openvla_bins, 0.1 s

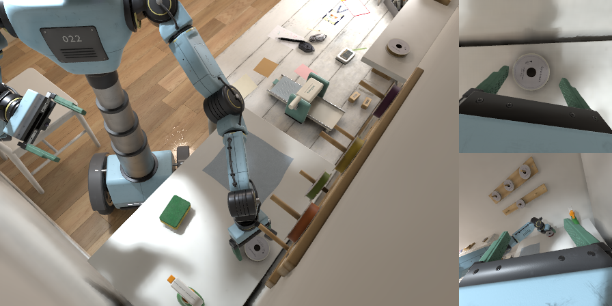R -370 -43 758, 91 41 -10, -42 89 -16, 110. L 74 282 1022, 19 72 67, -81 51 -31, 104. Camera 1965, 5 -49 -87

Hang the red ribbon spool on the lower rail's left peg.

128 128 128 128 128 128 255 129 129 129 128 128 127 241
